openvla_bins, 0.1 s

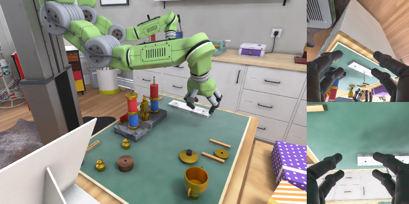R 190 12 686, 27 62 74, -82 -25 51, 54, tips 18 -35 147, 18 35 147, -18 35 146, -18 -35 147. L 105 -215 1029, 4 100 2, 100 -5 6, 54, tips 18 35 147, 18 -35 147, -18 -35 147, -18 34 147. Base. Camera 424, -1 -90 -45

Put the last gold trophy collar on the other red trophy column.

133 140 112 130 132 129 111 128 128 128 128 128 128 128 128 128 128 128 128 128 128 128 128 128 128 109 128 128 128 128 128 128 128 128 128 128 128 128 128 128 128
